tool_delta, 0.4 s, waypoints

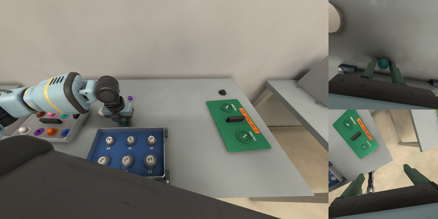R 461 138 105, 0 100 0, 97 0 -25, 110. L -190 452 284, 0 100 0, 100 0 -1, 38. Base. Camera 1288, 0 78 63, 100 0 0

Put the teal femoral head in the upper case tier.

R500500500 L500500500500500500462 B500500500
